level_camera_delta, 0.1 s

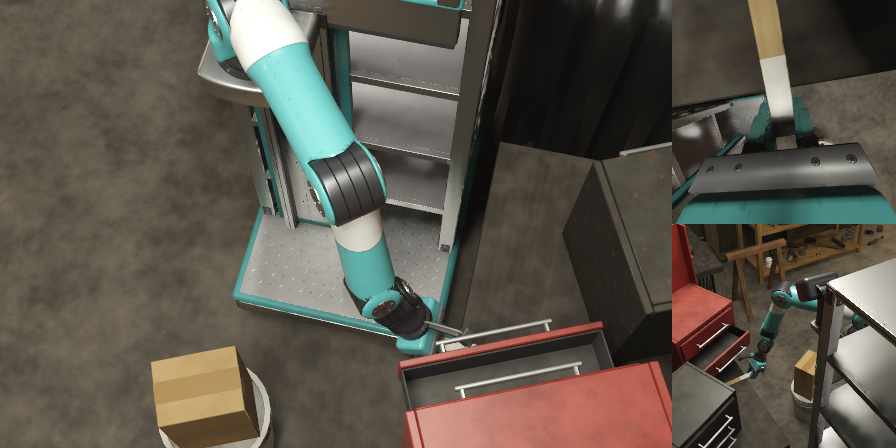R 110 1592 485, 46 88 -11, -25 0 -97, 23. Camera 1590, -4 91 41, 100 5 0

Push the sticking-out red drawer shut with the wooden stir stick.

R497497502500500500477
